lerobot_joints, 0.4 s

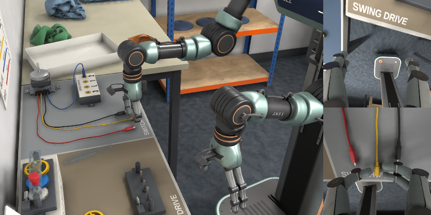R joints 25 1 73 1 -97 97, 551 -243 13, 0 0 -100, -13 -99 0, 20, tips 0 -19 130, 12 18 131, -12 18 130. L joints 18 -8 92 -8 -110 90, 505 189 67, 0 0 -100, 0 -100 0, 126, tips 0 75 145, 12 -74 147, -12 -74 147. Torso joints 767. Base. Camera 932 681 724, -39 -73 -56, -89 46 1
{"right_j1.pos": 24.6, "right_j2.pos": 0.7, "right_j3.pos": 72.9, "right_j4.pos": 0.7, "right_j5.pos": -97.1, "right_j6.pos": 97.4, "right_grip.pos": 16, "right_thumb_x.pos": 0.0, "right_thumb_y.pos": -19.4, "right_thumb_z.pos": 130.0, "right_index_x.pos": 11.5, "right_index_y.pos": 17.8, "right_index_z.pos": 130.7, "right_middle_x.pos": -11.5, "right_middle_y.pos": 18.3, "right_middle_z.pos": 130.3, "left_j1.pos": 18.0, "left_j2.pos": -8.2, "left_j3.pos": 91.9, "left_j4.pos": -8.3, "left_j5.pos": -109.8, "left_j6.pos": 89.7, "left_grip.pos": 100, "left_thumb_x.pos": 0.0, "left_thumb_y.pos": 75.1, "left_thumb_z.pos": 145.4, "left_index_x.pos": 11.5, "left_index_y.pos": -74.1, "left_index_z.pos": 146.5, "left_middle_x.pos": -11.5, "left_middle_y.pos": -74.1, "left_middle_z.pos": 146.5, "t1.pos": 766.9, "forward.pos": 0.0, "left.pos": 0.0, "turn_left.pos": 0.0}

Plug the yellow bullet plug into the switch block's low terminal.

{"right_j1.pos": 24.5, "right_j2.pos": 0.7, "right_j3.pos": 71.2, "right_j4.pos": 0.7, "right_j5.pos": -95.3, "right_j6.pos": 97.4, "right_grip.pos": 17, "right_thumb_x.pos": 0.0, "right_thumb_y.pos": -19.3, "right_thumb_z.pos": 130.0, "right_index_x.pos": 11.5, "right_index_y.pos": 17.9, "right_index_z.pos": 130.6, "right_middle_x.pos": -11.5, "right_middle_y.pos": 18.4, "right_middle_z.pos": 130.2, "left_j1.pos": 17.9, "left_j2.pos": -8.2, "left_j3.pos": 92.0, "left_j4.pos": -8.3, "left_j5.pos": -109.8, "left_j6.pos": 89.7, "left_grip.pos": 100, "left_thumb_x.pos": 0.0, "left_thumb_y.pos": 75.2, "left_thumb_z.pos": 145.4, "left_index_x.pos": 11.5, "left_index_y.pos": -74.1, "left_index_z.pos": 146.5, "left_middle_x.pos": -11.5, "left_middle_y.pos": -74.1, "left_middle_z.pos": 146.5, "t1.pos": 766.9, "forward.pos": 0.1, "left.pos": 0.1, "turn_left.pos": 0.0}
